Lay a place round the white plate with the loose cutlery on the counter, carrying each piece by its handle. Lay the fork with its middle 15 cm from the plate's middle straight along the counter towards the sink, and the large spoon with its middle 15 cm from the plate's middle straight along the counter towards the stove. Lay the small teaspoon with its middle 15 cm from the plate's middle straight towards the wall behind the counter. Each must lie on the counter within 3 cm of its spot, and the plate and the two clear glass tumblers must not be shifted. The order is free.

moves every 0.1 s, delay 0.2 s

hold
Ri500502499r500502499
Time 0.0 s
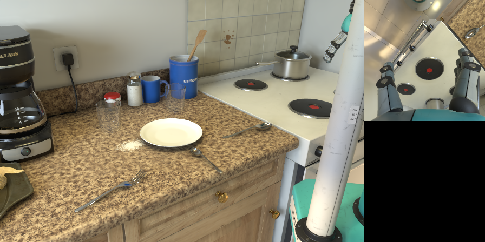C525 R627559482500600501402500518106t500436622i519562623m500562623r481562623

Ri500509496r500509496
Ri500512494r500512494
Ri500519488r500519488
Ri500515490r500515490
Ri500511492r500511492
Ri500506495r500506495
hold
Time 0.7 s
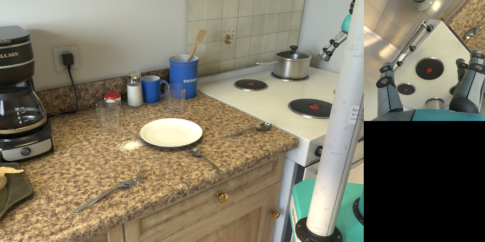C525 R627559482500600501402500518106t500436622i519580613m500562623r481580613

hold
R499500500t500504500m500496500
R498501501500501500500t500507500m500493500
R493503502500504500500t500510500m500490500
R487506503500509500500t500511499m500490499
R477510505500515500500t500509499m500490499
R466515506500520500500t500508499m500490498
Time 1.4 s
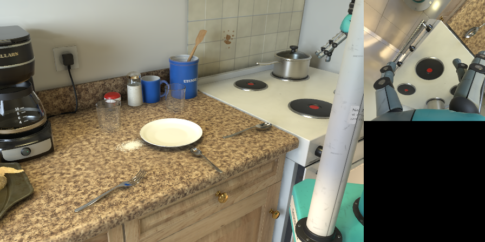C525 R626559483500600501402500521098t500442622i519585610m500555624r481585610

R455519505500526500500t500506500m500489494
R447522503500531500500t500506500m500489491
R442524500500534500500t500506497m500489488
R440525496500535500500t500508494m500490491
R440526491500535501500t500509491m500490495
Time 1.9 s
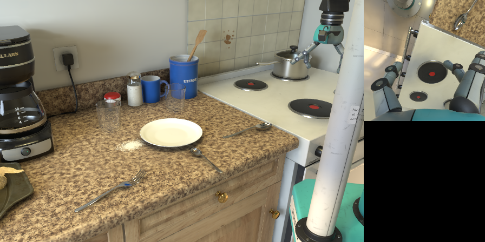C525 R606567485500600500418500558069t500453622i519585610m500537618r481585610

R440526487501536501500t500509489m500490498
R441525482501536500500t500510490m500495499
R442525477500536500500t500508494m500495500
R444526473500536501500t500507497m500495500
R446525469500536501500t500506499
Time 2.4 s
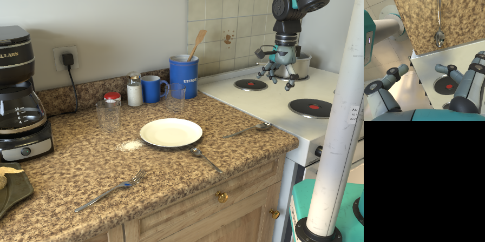C525 R575581480500600501469500595041t500467611i519585610m500523609r481585610

R448525464500536500500t500507500
R450525461501536500500t500506501
R454525458501535500500
R457525455500535501500t500504500
R464522456500533501500t500500499m500497499
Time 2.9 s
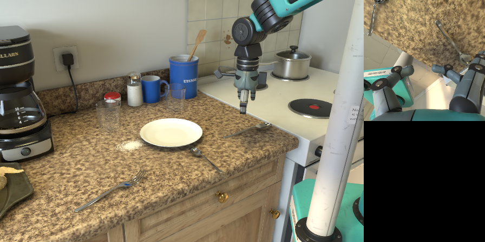C525 R546594463501600500532500595027t500477607i519585610m500518609r481585610

R470520459500529500500t500504498i500499500m500491496r500499500
R478516467501523500500t500502500i500502498m500501500r500502498
R485511476501517501500m500503501
R491507484500511501500i500502498r500502498
R496504491i500503497r500503497
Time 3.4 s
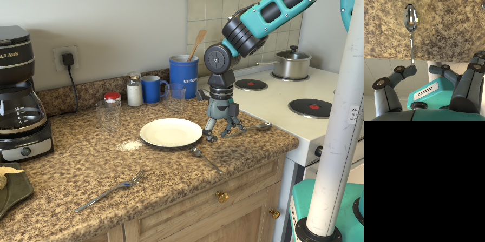C525 R528605442501600500577499564018t500480607i519583611m500513607r481583611

R498502497500502500500
Ri500502498
hold
hold
R500505500i500502498
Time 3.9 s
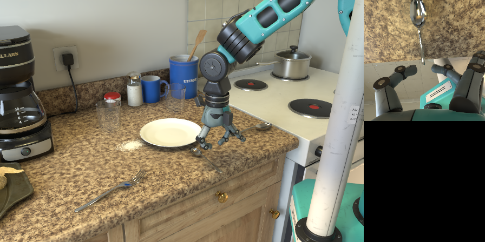C525 R525608437500600500583500556022t500481608i519582612m500518609r481583611

R499511500i500502498
R498520500i500502498
R498525501i500502498
R498527501
R499524500i500504497
R500518500
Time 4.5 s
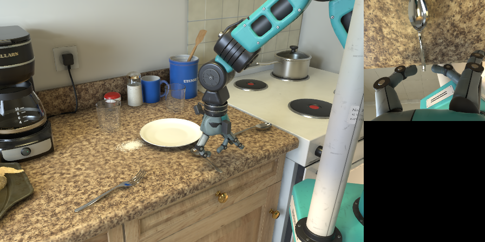C525 R525615437500600500583500556022t500481608i519580614m500518609r481583611

R500512500
R500506500i500503497
Ri500503497r500502498
R500502500499500500500t500499501r500502498
Ri500503497
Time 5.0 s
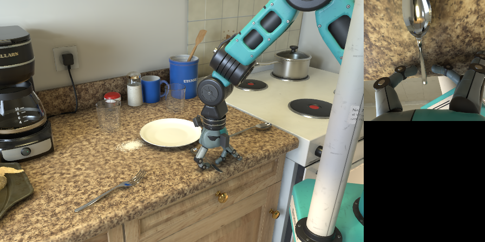C525 R525623437500600500583500556022t500481607i519584611m500518609r481584611

Rr500503498
Rt500501501m500499501r500503497
Rt500504501m500496501r500502498
R500503500i500502498
Rt500504500m500495500
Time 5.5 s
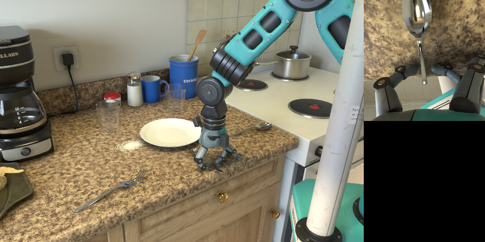C525 R524623437500600500583500556022t500482607i519584610m500518609r481585610

Rm500495500
Rt500503501
Rm500496501
Rt500503501m500496501
Rt500503501m500496501
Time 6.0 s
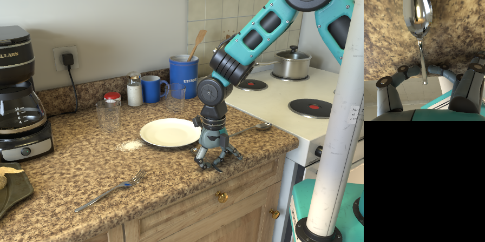C525 R524623437500600500583500556011t500486607i519584610m500511608r481586609

Rt500503501m500495501
Rt500499500m500500501
Rt500502498i500501499m500495497r500499501
Rt500505497i500498501m500491494r500495504
R501503500t500508496i500496504m500488492
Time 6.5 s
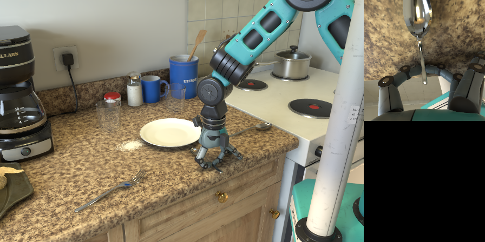C525 R524623437500600500583500555005t500488607i519584610m500508609r481586609

R501502500i500493505r500495504
R500500500t500508496i500493506m500489493r500495504
R500496500i500495504m500489494r500495504
R500488500t500507497i500495504m500490495r500495504
R500480500t500504499i500495504m500494498r500495504
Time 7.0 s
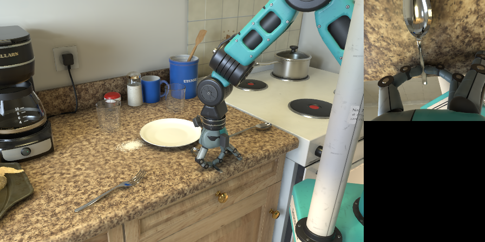C525 R525623437501600500583499556001t500490606i519583611m500505607r481583611

R500474500t500501500i500497502m500498500r500494504
R500472500t500501499i500500499r500497502
R500477500i500503498r500499500
R500484500i500505496r500501499
R500492500t500503499m500497499r500502499
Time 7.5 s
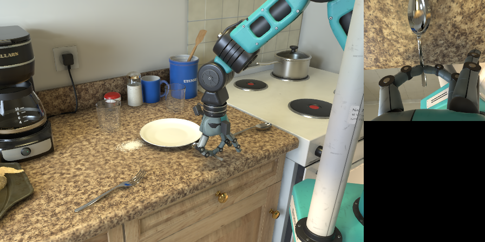C525 R525613437500600500583500556000t500490607i519576617m500504608r481575617

Ri500504497r500502499
hold
hold
R499500501500499500500
R498500503500498501500
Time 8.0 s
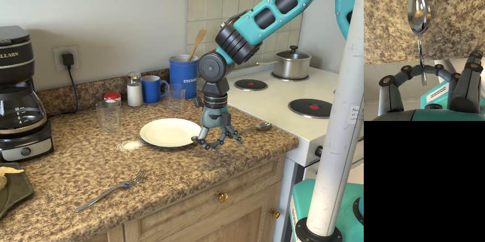C525 R525608437500600499583500556000t500490607i519579614m500504608r481577616

R496500507501495501500
R493500512501490502500
R487500520502484503500
R483500528503478503500
R478500536504472504500
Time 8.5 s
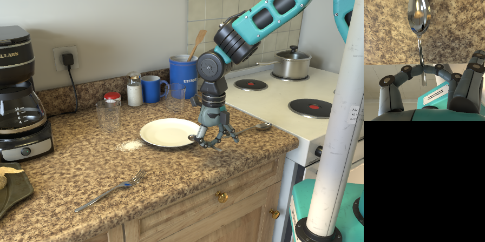C525 R523608440499600500578501562000t500490608i519581613m500505608r481577616

R475500541505467505500
R472500545506464505500t500504498m500496499r500501499
R470500547507463504500
R470500547508463504500
R470500547509462504500
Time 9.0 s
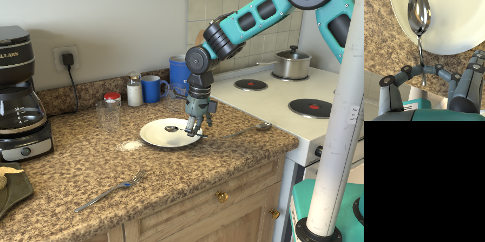C525 R511608459490599505537499593000t500490608i519581613m500505609r481577615

R471499548510462504500
R470500548511463503500
R470500547512463503500
R471500547513464502500
R471500546513465502500
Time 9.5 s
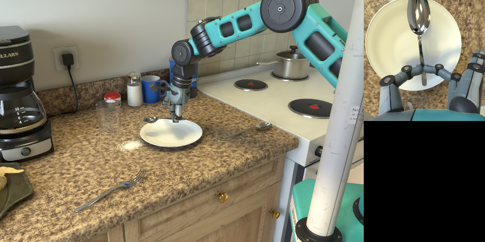C525 R495608485478597511471483594000t500491608i519581613m500505609r481578615

R472501544513467502500
R476501538512471501500
R479501533511476501500
R483501524509482501500
R490502517506488501500
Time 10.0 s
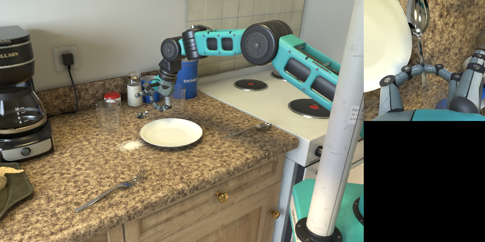C525 R481608508468593516425464555000t500491608i519581613m500505609r481578615

R495501509504493501500
R498502505502497500500
hold
R500502501500500500500
hold
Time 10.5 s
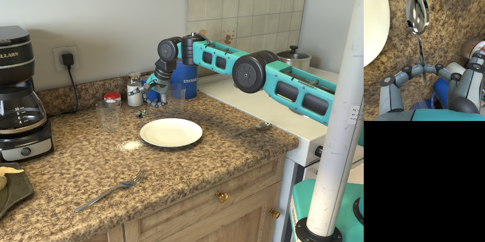C525 R476609516464591519415459534000t500491608i519581613m500505610r481578615

R500500500
hold
hold
R500502500
R499505500
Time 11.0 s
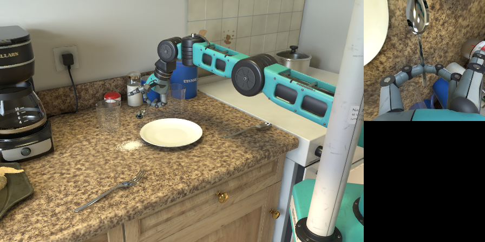C525 R476609516464591519415459534000t500491608i519581613m500505610r481578615

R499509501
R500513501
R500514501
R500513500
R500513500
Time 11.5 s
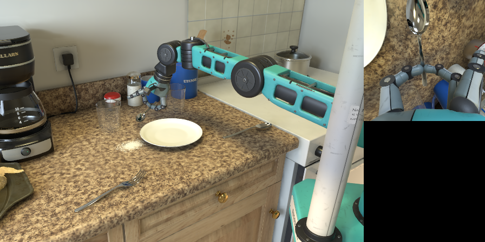C525 R476613517464591519415459534000t500491608i519581613m500505609r481578615

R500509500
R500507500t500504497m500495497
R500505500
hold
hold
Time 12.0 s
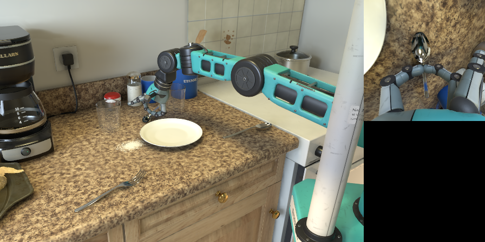C525 R476619517464591519415459534000t500492607i519581613m500504609r481578615

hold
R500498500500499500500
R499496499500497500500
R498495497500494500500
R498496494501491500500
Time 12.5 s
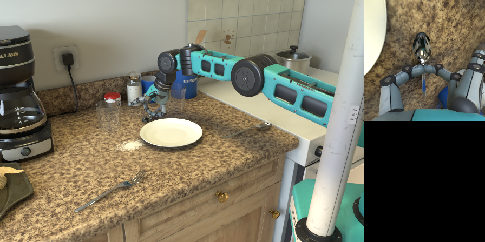C525 R476619517463591519415459534000t500492607i519581613m500504609r481578615

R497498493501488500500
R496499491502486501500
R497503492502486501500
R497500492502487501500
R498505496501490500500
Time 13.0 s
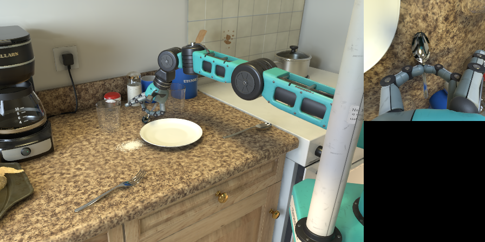C525 R474618514460591514411458518000t500492607i519581613m500504609r481578615

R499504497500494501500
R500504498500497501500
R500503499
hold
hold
